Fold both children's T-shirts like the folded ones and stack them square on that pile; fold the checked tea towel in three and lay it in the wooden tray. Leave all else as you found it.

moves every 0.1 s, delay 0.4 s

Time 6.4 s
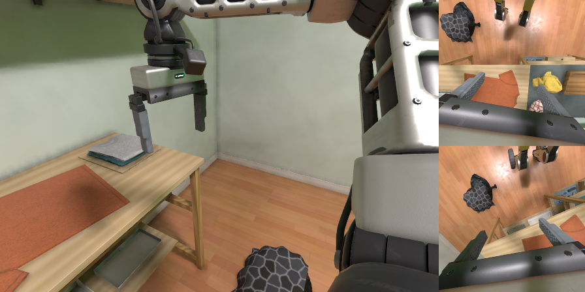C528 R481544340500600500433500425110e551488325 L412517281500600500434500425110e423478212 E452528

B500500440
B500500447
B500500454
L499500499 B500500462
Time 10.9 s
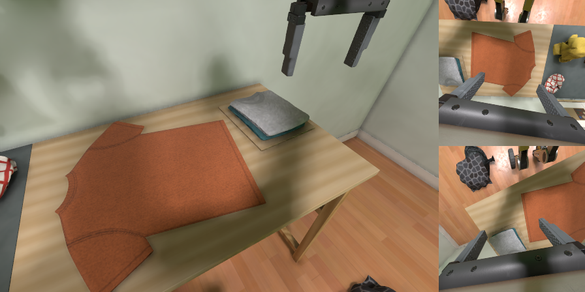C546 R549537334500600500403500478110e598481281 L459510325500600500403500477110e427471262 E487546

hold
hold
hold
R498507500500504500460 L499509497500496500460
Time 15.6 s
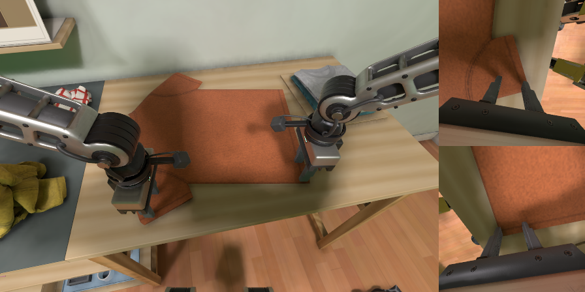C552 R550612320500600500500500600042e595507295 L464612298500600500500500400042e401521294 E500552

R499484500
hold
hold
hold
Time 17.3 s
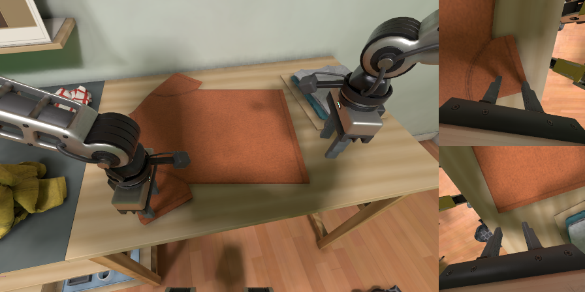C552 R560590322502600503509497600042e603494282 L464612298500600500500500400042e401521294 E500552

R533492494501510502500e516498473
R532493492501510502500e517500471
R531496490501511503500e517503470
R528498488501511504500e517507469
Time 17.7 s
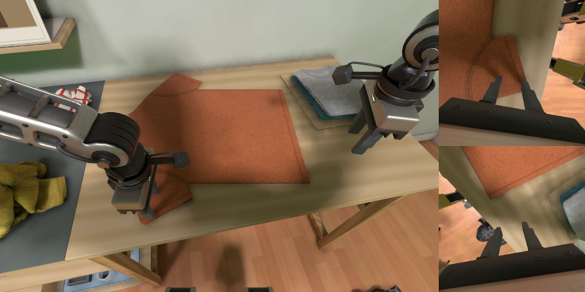C552 R573586322503600505521494598042e609492273 L464612298500600500500500400042e401521294 E500552

R524500487501510506500e516510469
R520503486501510507500e515513470
R516506486501510507500e515517472
R512508487501509507500e514520474
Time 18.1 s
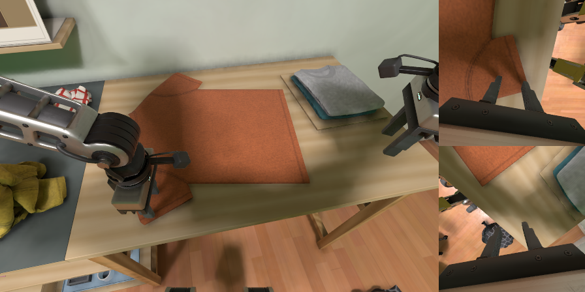C552 R587584318499600507536494593042e617492261 L464612298500600500500500400042e401521294 E500552

R507511488500508508500e512523477
R503513490500507508500e511526479
R498514492500507509500e509528484
R492516494499506509500e508530489
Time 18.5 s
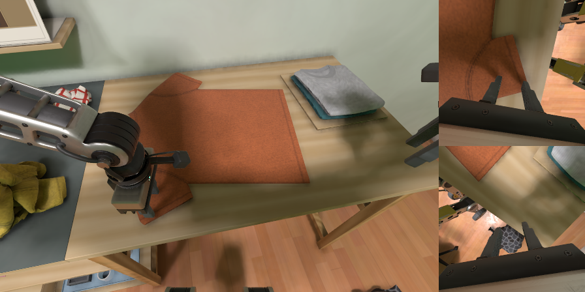C552 R595585312489599510550497586042e624499247 L464612298500600500500500400042e401521294 E500552

R486517496499504509500e506531494
R481517498499501509500e505534497
R475516501499499508500e503533504
R471514503499498508500e501530510
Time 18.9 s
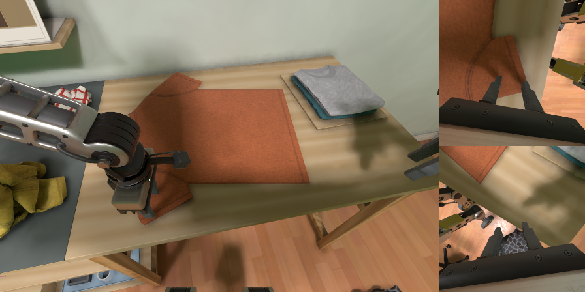C552 R595591308477597512559504580042e629509239 L464612298500600500500500400042e401521294 E500552

R468513503499496507500e500530512 L500501500
R465511505499494507500e498529516
R463509506499493506500e496522523
R463506507499492504500e495517525
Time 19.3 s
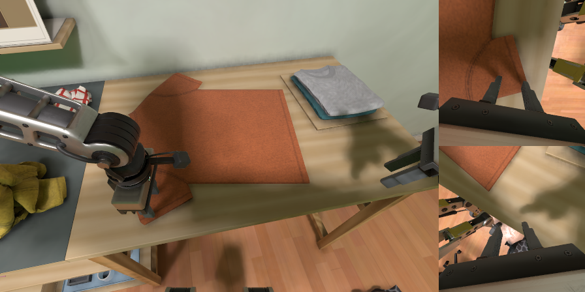C552 R586598308465593510559513580042e631524238 L464612298500600500500500400042e401521294 E500552

R463504506500490502500e493514528
R465503505500489501500e492510529
R468501504500489499500e492506528
R471500504501489497500e490504529
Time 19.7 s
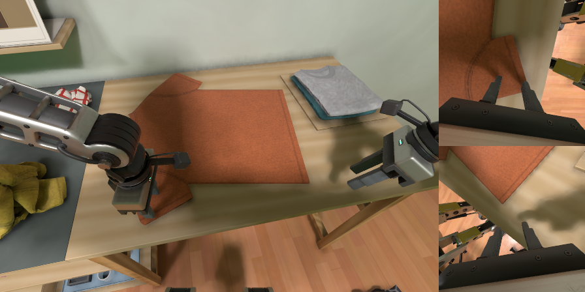C552 R571603310456590505550520584042e630535244 L464612298500600500500500400042e401521294 E500552

R474500504501488496500e489497531
R478499504501489495500e489494529
R483498504502489494500e488492527
R487498503502490493500e488489525
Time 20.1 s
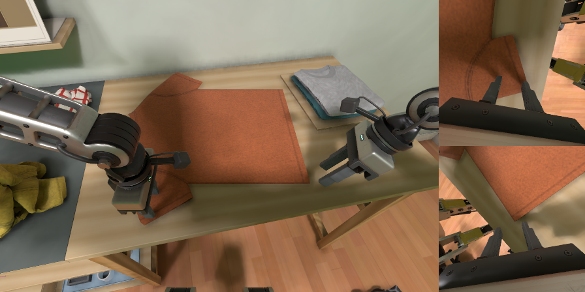C552 R557604312456590498536520591042e626540257 L464612298500600500500500400042e401521294 E500552

R490498504503491492500e489484523
R494498504503491492500e488484521
R497498505503492491500e487483520
R500497505503493491500e489482517
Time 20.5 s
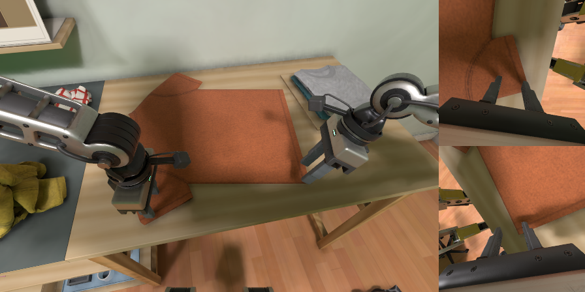C552 R548603313464593493521515597042e621538269 L464612298500600500500500400042e401521294 E500552

R502497506503494491500e491484514
R504497505503495492500e490485511
R505496506503496492500e491482510
R506496506502496492500e491484509
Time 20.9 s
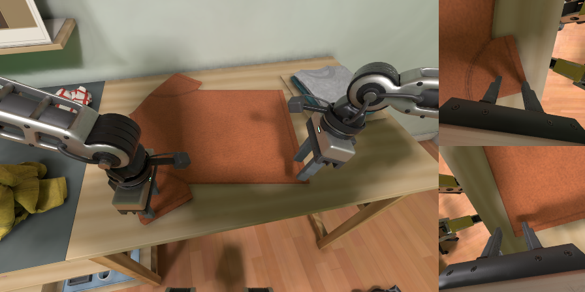C552 R545603315478597494511509599042e616532279 L464612298500600500500500400042e401522294 E500552

R506496506502497493500e491487508
R505497504502498494500e494489505
R505497503502498495500e495491504
R504498503501498497500e497493502
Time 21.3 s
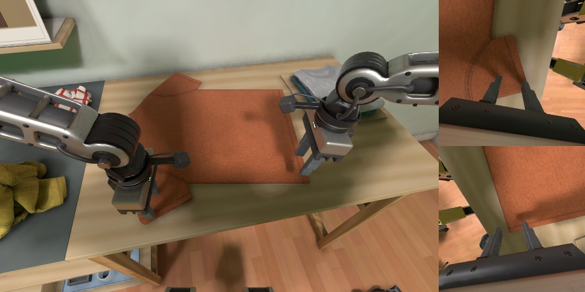C552 R547601318490599497504504600042e612524284 L464612298500600500500500400042e401521294 E500552

R503498503501499498500e498494501
hold
hold
hold
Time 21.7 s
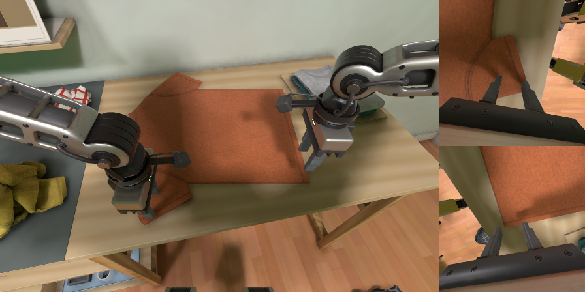C552 R550600320499600499501501600042e609519286 L464612298500600500500500400042e401521294 E500552

R500514500 L500501500
R500528500 L500503500
R500534500500499499500 L500504500
R500531500 L500503500500501499500
R500519500 L500502499
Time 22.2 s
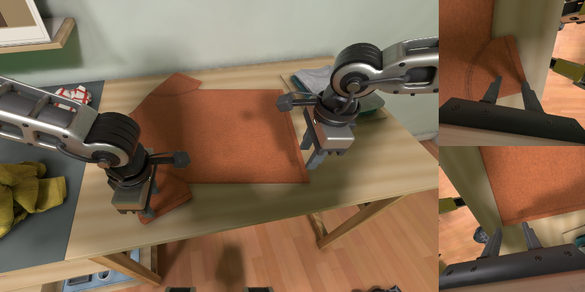C552 R550599320500600500500500600042e609517287 L464612298500600500500500400042e401521294 E500552

L500501499500500500500
R500500500
hold
hold
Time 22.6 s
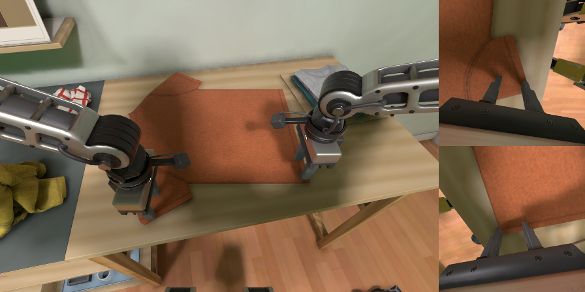C552 R550612320501600500499500600042e606523290 L464613298500600500500500400042e401522294 E500552

R500501500 L500501500
R500502500 L500502500
R500503500 L500503500
R500503500 L500503500
L500502500
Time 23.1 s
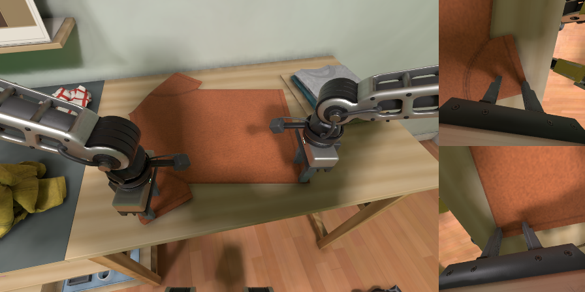C552 R550613320501600500499500600042e606524290 L464613298500600500500500400042e401522294 E500552

R500501500 L500502500
hold
hold
hold
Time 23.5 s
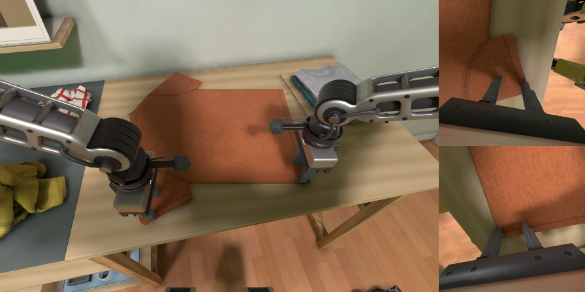C552 R550614320501600500499500600042e606525290 L464614298500600500500500400042e401523294 E500552

hold
hold
R500501500
hold
R500502500 L500502500
hold
R500502500
R500503500
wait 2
R500503500500500500492 L500503500500500500492
R500502500
L500502500
R500503499500500500492
L500502501500500500492
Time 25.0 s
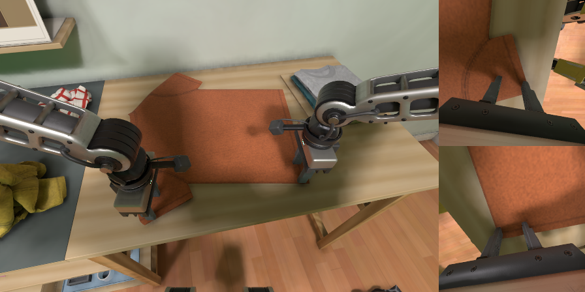C552 R550615320501600500499500600042e606525290 L464614298500600500500500400042e402523294 E500552

R500502499499500500492
L500502500500500500492
R500503500500500500492
L499502500500500500492
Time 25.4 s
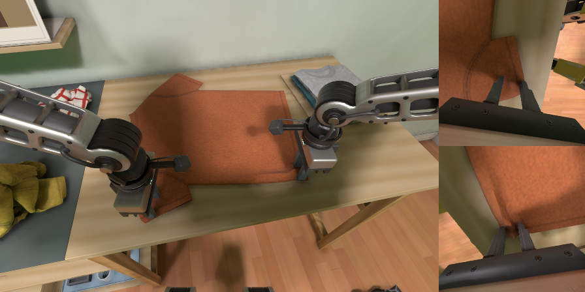C552 R550614320501600501499499600027e606525290 L464614298500600500500500400034e402523294 E500552

R501503500499500500495
L499502501500500500495
R501503500500500500497
L500503500500500500497
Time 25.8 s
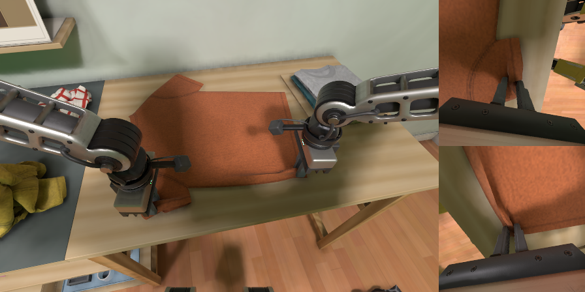C552 R550614320501600501499499600011e606525290 L464614298500600500500500400020e402523294 E500552

hold
L500502500
hold
hold
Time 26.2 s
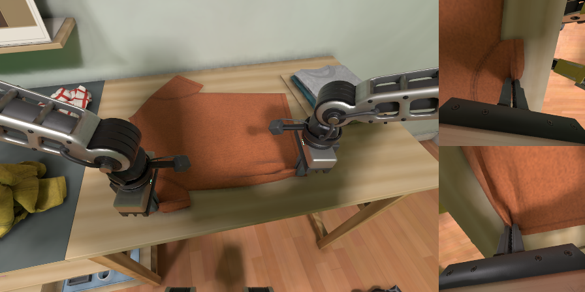C552 R550614320500600501499499600003e606525290 L464614298501600500500500400005e401523294 E500552

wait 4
R501504500
hold
hold
R501501495499500500500 L499500496500500501500
R501498490 L499497491
R501497484499501500500 L499497485
R501498480 L499497481e496505497
R501499478 L500498478e494511496
R500500477 L500499478e494512496
